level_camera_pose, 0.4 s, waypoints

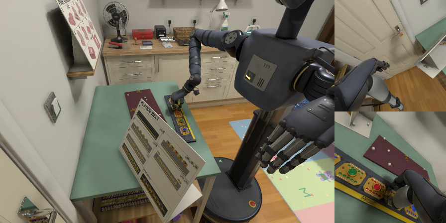R 81 686 900, 0 100 0, -99 0 -17, 2, tips 15 34 124, 16 58 126, 7 46 62, -10 42 56, -22 42 51. L 257 292 242, 0 100 0, 93 0 37, 96, tips 15 12 123, 21 -106 124, 4 -106 125, -13 -107 122, -28 -104 102. Base. Camera 718, 2 62 78, 100 -3 0
R520671475500600500401500483002t500500500i500500500m500500500r500500500l500500500 L564573310500600500593500537096t500500500i500500500m500500500r500500500l500500500 B500500500

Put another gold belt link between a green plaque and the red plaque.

R520672475500600500401500483000t501506498i501493498r500501500
